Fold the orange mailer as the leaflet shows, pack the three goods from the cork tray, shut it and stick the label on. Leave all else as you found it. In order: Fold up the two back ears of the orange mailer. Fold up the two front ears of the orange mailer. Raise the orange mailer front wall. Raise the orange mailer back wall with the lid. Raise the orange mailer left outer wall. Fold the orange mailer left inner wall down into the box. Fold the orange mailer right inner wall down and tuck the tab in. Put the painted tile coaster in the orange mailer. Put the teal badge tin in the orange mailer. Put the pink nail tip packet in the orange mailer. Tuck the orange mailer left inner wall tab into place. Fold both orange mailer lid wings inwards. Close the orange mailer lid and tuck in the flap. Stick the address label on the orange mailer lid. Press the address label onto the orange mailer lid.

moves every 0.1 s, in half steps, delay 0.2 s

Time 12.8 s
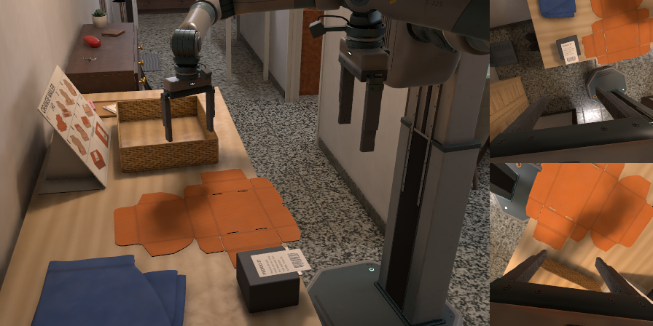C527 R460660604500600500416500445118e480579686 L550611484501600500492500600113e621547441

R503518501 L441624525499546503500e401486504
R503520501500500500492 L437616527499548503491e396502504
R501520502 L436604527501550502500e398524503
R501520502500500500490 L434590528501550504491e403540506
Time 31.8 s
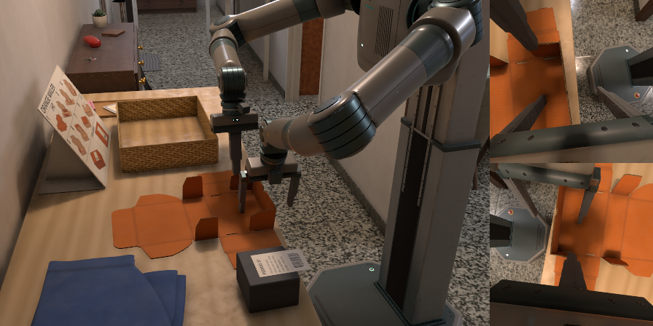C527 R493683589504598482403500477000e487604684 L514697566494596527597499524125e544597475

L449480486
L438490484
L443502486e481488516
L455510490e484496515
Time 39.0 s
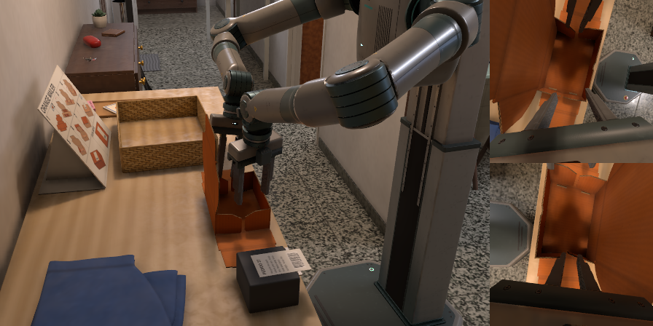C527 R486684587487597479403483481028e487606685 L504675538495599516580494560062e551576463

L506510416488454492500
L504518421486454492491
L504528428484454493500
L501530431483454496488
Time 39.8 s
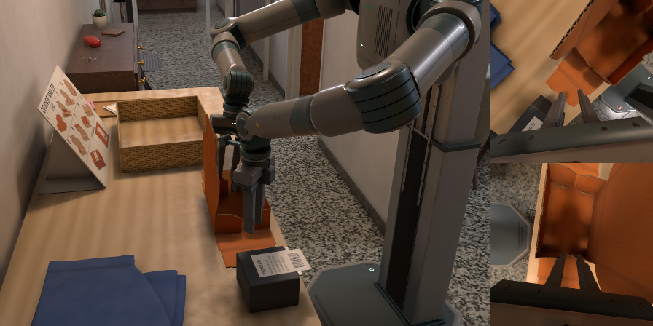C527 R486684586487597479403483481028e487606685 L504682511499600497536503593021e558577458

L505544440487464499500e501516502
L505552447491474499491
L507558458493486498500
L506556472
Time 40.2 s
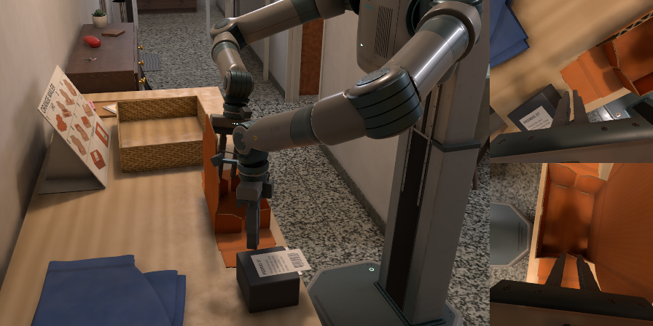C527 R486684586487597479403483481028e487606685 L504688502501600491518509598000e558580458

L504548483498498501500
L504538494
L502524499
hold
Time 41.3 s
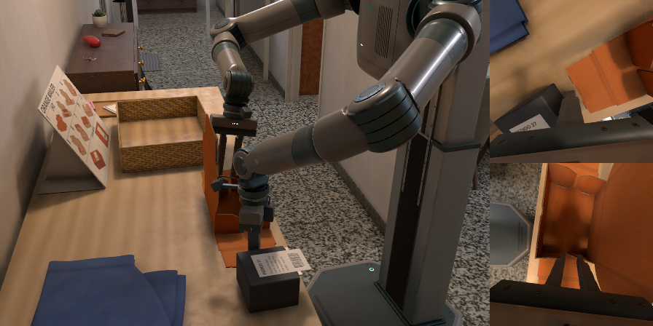C527 R486684586487597479403483481028e488606684 L505698499502599490516510598000e559585459

L495498515517500504500
L497498514517500504500
L497494510
L498488507
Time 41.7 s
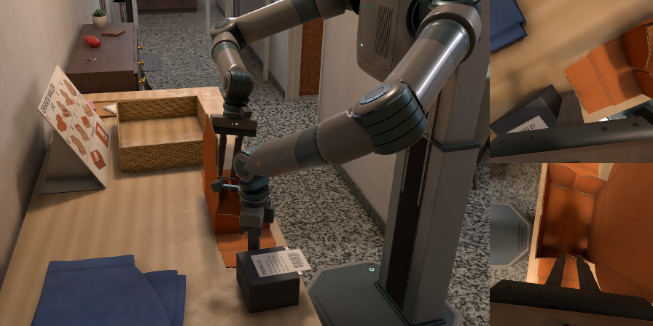C527 R486684586487597479403483481028e488606685 L505698500500600498515502599000e561586457

L499476509504496511500
L500466511504492520500
L498464511506488526500
L499470513506488526500
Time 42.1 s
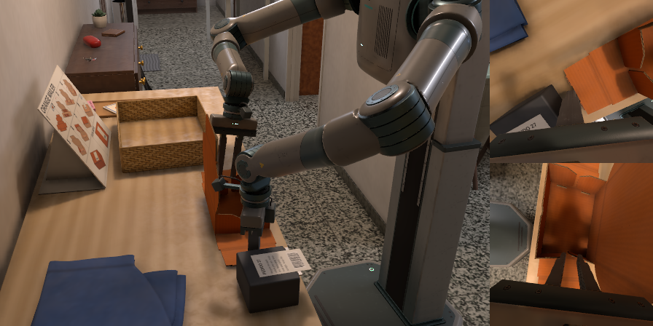C527 R486684586487597479403483481028e487606684 L505695500494600501513500599000e565585455

L501476513508486525500
L501480513508486525500
L501482513509486522500
L499482513509488522500e541502484
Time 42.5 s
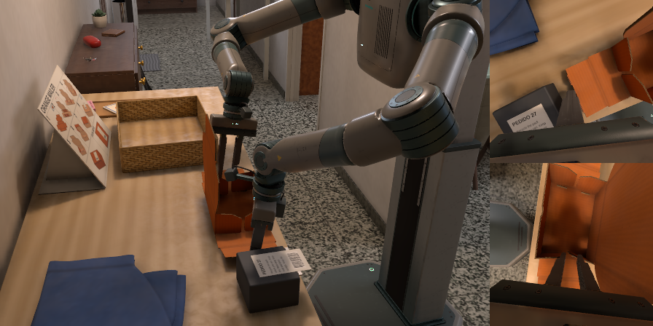C527 R486684586487597479403483481029e487606685 L504692501482598503506498600000e573585451

L499484513509488522500
L499484513509486522500
L501486513511484522500
L501484514512482519500
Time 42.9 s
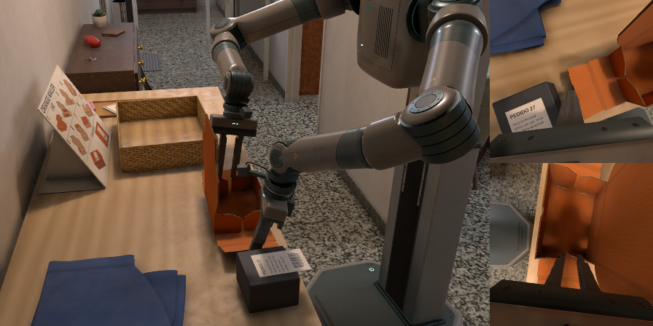C527 R486684586487597479403482481029e487606685 L504689502469595505499494600000e580586448

L500484515514482518500
L500484515515482516500
L499486513515480511500
L501486513517480504500
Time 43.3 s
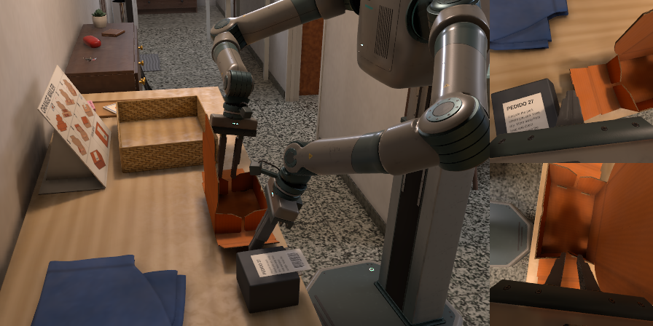C527 R486684586487597479403482481029e487606685 L504687504458590508488486598000e587588446

L501488513518478502500
L501486513518480497500
L500484515521484488500
L499480520525492477500
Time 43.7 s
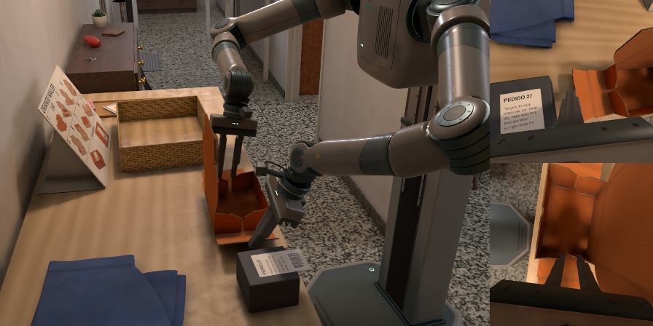C527 R486684586487597479403482481029e487606685 L504685505457589512477477594000e590589446

L498482518520498479500
L499488513512500487500
hold
hold
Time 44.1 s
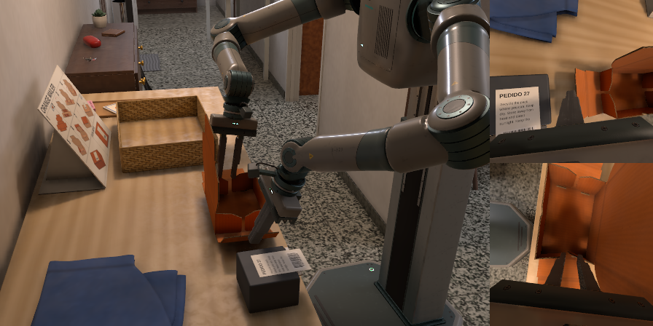C527 R486684586486597479403482481029e487606685 L504683507466592519472470591000e588586446

L500498504
hold
L498492511503504492500
L495482521510510481500e458478508
L492472535514516469500e433472515
L490462547516520464500e420470521
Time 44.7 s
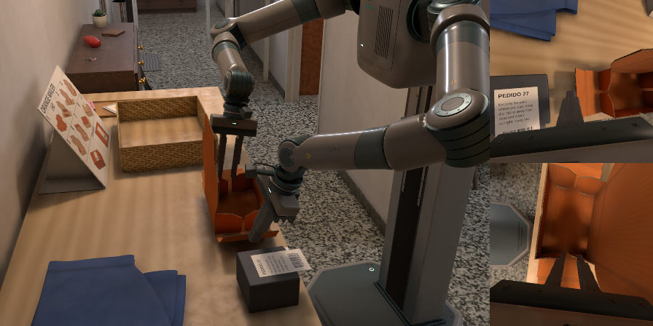C527 R486684586486597479403482481029e487606685 L504683508468593521472470591000e586584446

L489456560514524469500e420478525
L487452565508524477500e426478525
L486450570504520488500
L484448575500512494500
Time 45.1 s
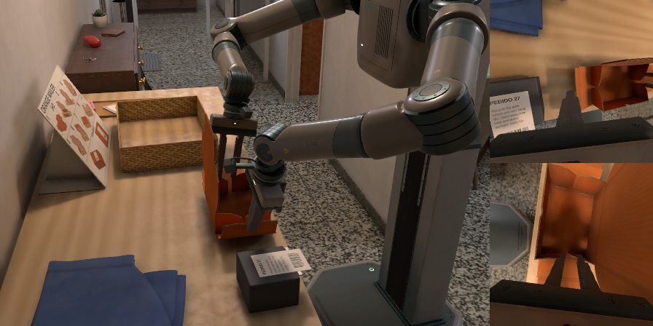C527 R486684586486597479403482481029e488606685 L503677514488595530476468592000e574580450

L484460579
L483480582500502500500
L482502576503500501500
L484516569507500502500
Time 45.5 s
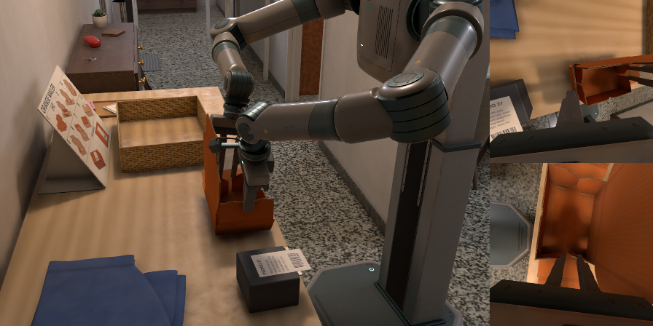C527 R486685587486597479403482481031e488606685 L501669527494595530481469593000e565578454

L487524554507500502510
L492530535505500502509
L501534513503500503526e494518507
L503538503505500502500
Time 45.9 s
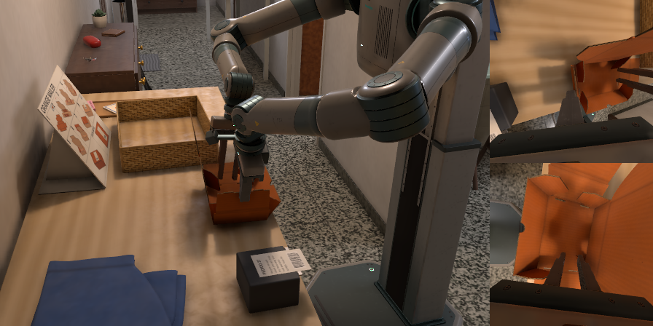C527 R487687587488597480403484481031e488608684 L498672535494594532482467593010e560581457

L501540508505500502538
L497538520507500502500
L495534532504500500511
L492532535
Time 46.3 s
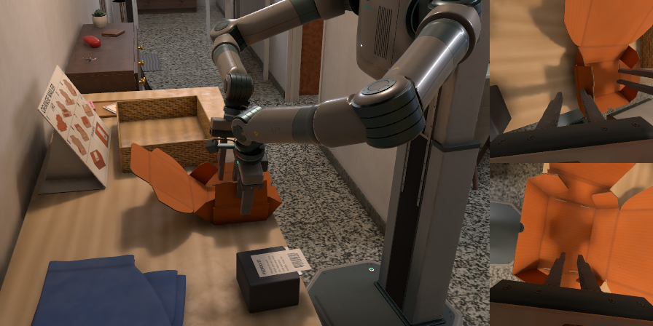C527 R487687587488597480403484481031e488607684 L498678536493593535482464592056e560585458

L495532532498500501497
L498536522494500500500
L501538513489500498492
L501536504481500497500
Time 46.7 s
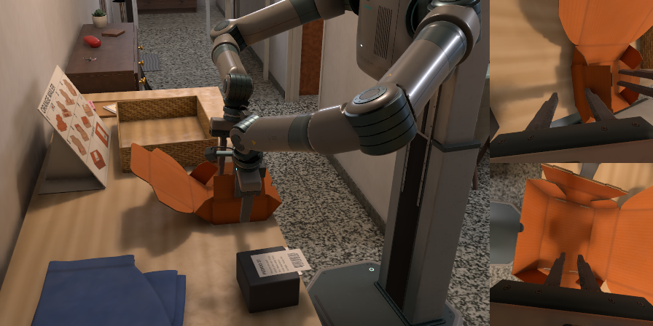C527 R487687587488597480403484481031e488607684 L497684542493593536482463591065e557589461

L502534499477500496495
L502538493470498495500
L500532496467500493495
L502530495465500492500e435496553
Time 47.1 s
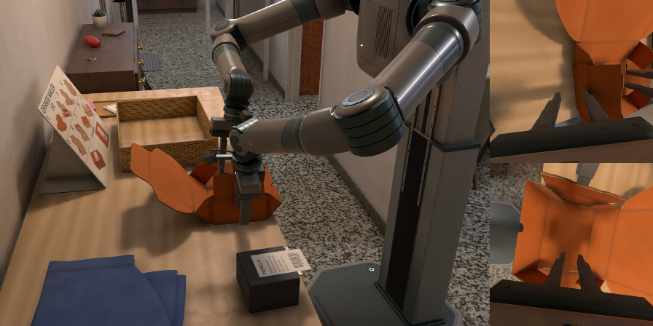C527 R487687587488597480403484481031e488607684 L498689542495596528482471594053e552590465

L503524492465500492493
L504522488465500492500
L504514488472500494490
L504506488481500497500
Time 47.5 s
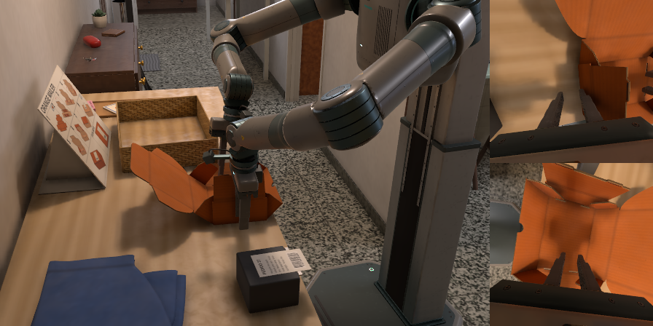C527 R487687587488597480403484481031e488607684 L498694541498599510481490598040e543589473

R503498501 L505496490491500499488
L505492490
hold
hold
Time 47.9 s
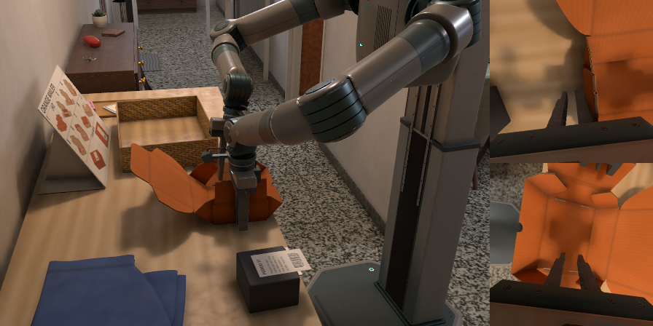C527 R487687587488597480403484481031e488607684 L498695539500600500481500598018e540589475

L502498499
L502498499500500500489
hold
hold
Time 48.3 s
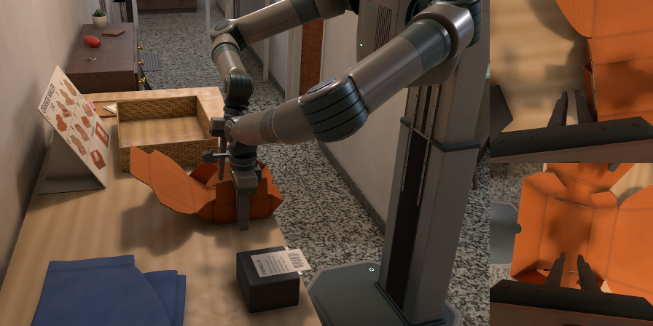C527 R487687587488597480403484481031e488607684 L498695538500600500481500598006e540588475

L503502501
L503508501
L501514502
L501518502
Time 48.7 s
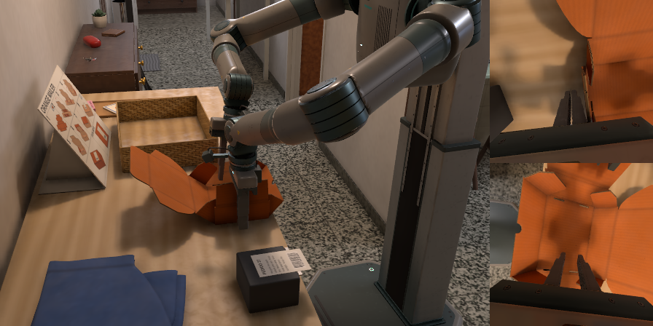C527 R487687587488597480403484481031e488607684 L498695538500600500481500598005e540589475

L501516502
L503514501
hold
hold
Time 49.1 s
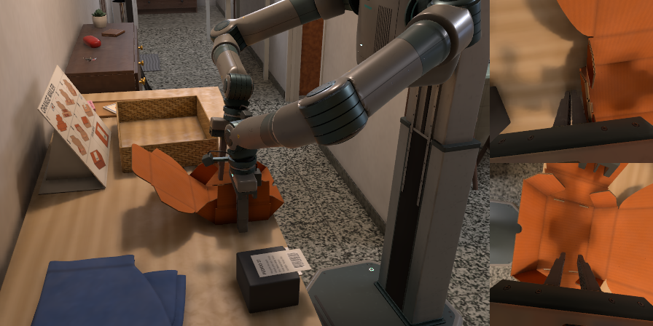C527 R487687587488597480403484481031e488607684 L498697538500600500481500598004e541590475

hold
hold
R504512500502500493500 L505486491497504499500
R507526502502502484500 L506466478498510501500
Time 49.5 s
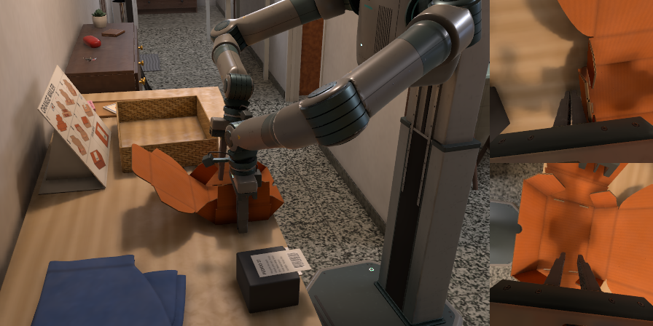C527 R487687587488597480403484481031e488607684 L498697538499600501481499598004e541591475

R511540502506502476500 L511446446501522502500e532450455
R514546503505502474500 L517436418504534505500
R511548502503502481500 L526432406507544506500
R509546501502500489500 L527428410507548506500
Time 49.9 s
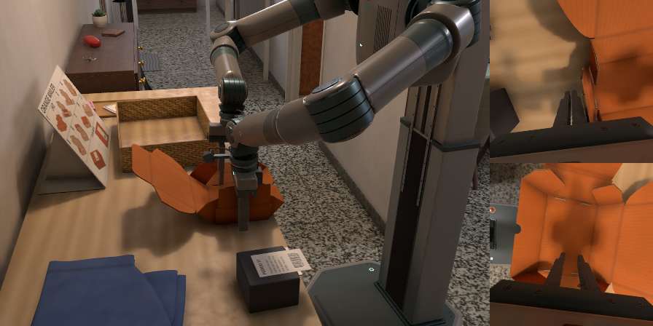C527 R488692587498598482402495482031e488609683 L499691531499600501491499600005e545585469

R506532498e503512486 L527424427507550506500
R504518494 L526420440505548507500
R506512483500500500500 L526418451507548506500
R508512471 L525420460507548506500
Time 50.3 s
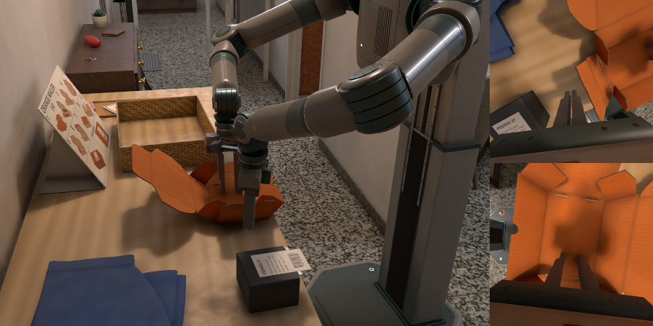C527 R489697587503598483402500482031e489611681 L503679518496600506518495598005e558575458

R513512456 L524432478507550506500e549460472
R514512447 L522446502507550506505e535468480
R515512445 L522464534507550506500e509478494
R514512449 L520482563507548506517
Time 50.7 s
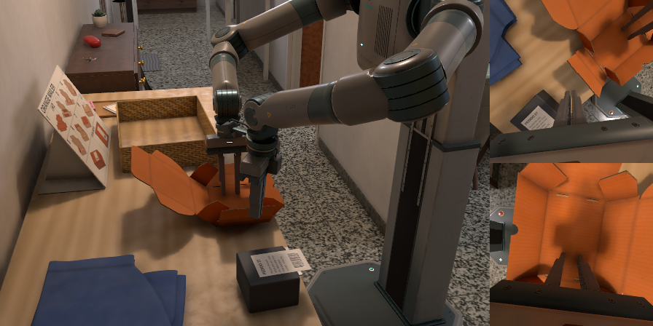C527 R490697581503599484402500482031e488611676 L507667514494599512548492588009e567568452

R513512461 L519492583507548506500
R511510472 L520498589507548508518
R509502486 L521498593507550508500
R510490492 L520496591507550508519
